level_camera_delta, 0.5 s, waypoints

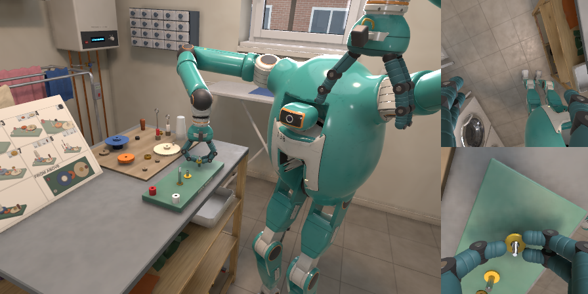R -54 496 925, -2 100 -1, 99 2 10, 17, tips 0 -18 129, 12 17 130, -12 16 130. L 250 135 483, 0 100 0, -65 0 76, 126, tips 0 75 145, 12 -74 147, -12 -74 147. Base. Camera 540, 2 42 91, 100 -5 0

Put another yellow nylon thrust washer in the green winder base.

R499513500500500500485t500504498i500497498m500496498 B500500500
